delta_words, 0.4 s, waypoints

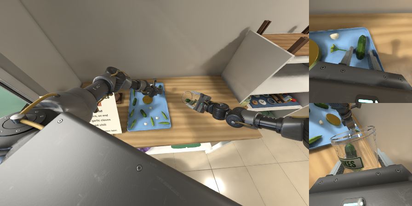R 253 560 453, -48 42 77, 36 -71 61, 83. L 37 698 675, 26 64 72, 94 0 -34, 42. Base. Head 26 53. Camera 720, 0 80 59, 100 0 0

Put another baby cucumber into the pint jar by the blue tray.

R up 1 near 1 tipaway 0 close 13 L down 1 close 24 B500500500
